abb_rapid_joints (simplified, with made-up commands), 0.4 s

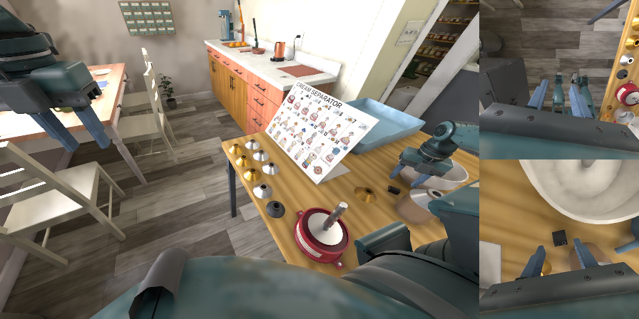R joints 95 93 -118 58 102 -70 19, 261 -730 866, 0 0 -100, -84 -55 0, 56. L joints 125 37 -101 101 119 -97 53, 417 148 1160, 0 1 -100, -16 -99 -1, 41. Torso joints 405. Base. Head -20 44. Camera 107 -28 1338, 68 -25 -69, -34 -94 0
T_ROB_R: MoveAbsJ [95.1,93.4,-118.4,57.6,102.4,-70.3,19.1], v10, fine, tool0;
T_ROB_R: g_MoveTo 55.7;
T_ROB_L: MoveAbsJ [125.2,37.3,-100.5,100.7,118.9,-96.6,53.2], v10, fine, tool0;
T_ROB_L: g_MoveTo 41.5;
Set_torso [405.4];
Set_base [0.0,0.0,0.0];
Set_head [-20.0,43.7];

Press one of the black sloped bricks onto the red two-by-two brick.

T_ROB_R: MoveAbsJ [88.6,89.9,-124.7,55.5,112.1,-61.1,17.5], v150, fine, tool0;
Set_base [-0.1,0.1,0.0];
